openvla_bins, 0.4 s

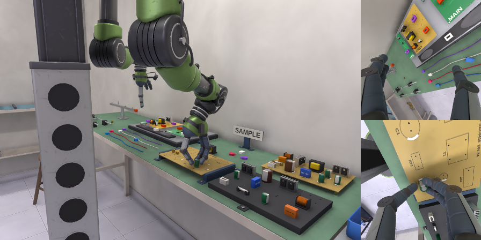R 51 136 809, 2 98 20, 89 -11 45, 12, tips 0 -15 145, 12 11 146, -12 17 147. L -186 -130 1263, 8 72 69, -15 69 -71, 126, tips 0 75 145, 12 -74 147, -12 -74 147. Base. Camera 342, 1 -98 -19

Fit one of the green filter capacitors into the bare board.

128 128 128 128 128 128 68 128 124 128 128 137 128 128 133 128 128 128 128 128 128 128 255 128 128 128 128 128 128 128 128 128 128 128 128
